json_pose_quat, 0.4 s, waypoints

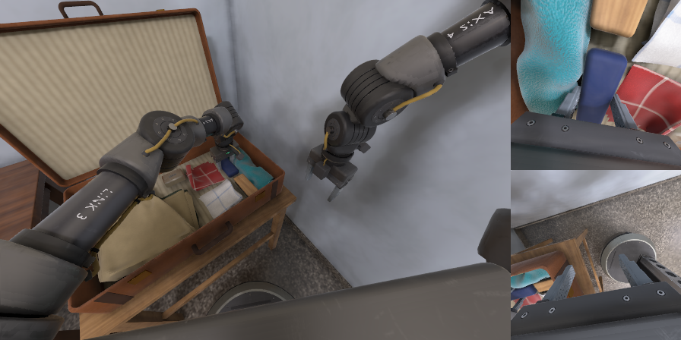R 394 -247 186, 0 1 -100, -90 -43 0, 81. L 677 42 34, 15 8 -98, -49 87 0, 54. Base. Head -9 49. Camera 128 -12 602, 65 -10 -75, -15 -99 0
{"right": {"position": [0.394, -0.247, 0.186], "rotation": [0.002, -0.844, 0.536, 0.004], "gripper": 0.081}, "left": {"position": [0.677, 0.042, 0.034], "rotation": [0.085, -0.250, 0.964, 0.020], "gripper": 0.054}, "base": [0.000, 0.000, 0.000], "head": [-0.150, 0.851]}

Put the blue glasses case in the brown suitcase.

{"left": {"position": [0.677, 0.037, 0.032], "rotation": [0.086, -0.250, 0.964, 0.021], "gripper": 0.044}}
